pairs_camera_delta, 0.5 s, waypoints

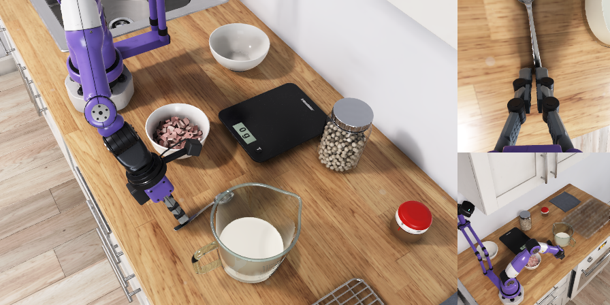R -92 116 866, 38 66 64, 47 46 -75, 4. Camera 770, 5 -63 -78

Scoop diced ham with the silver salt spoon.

position x=-23 y=-13 z=+6 rotation rx=-9.2 ry=+6.2 rz=+4.8 grip=+3
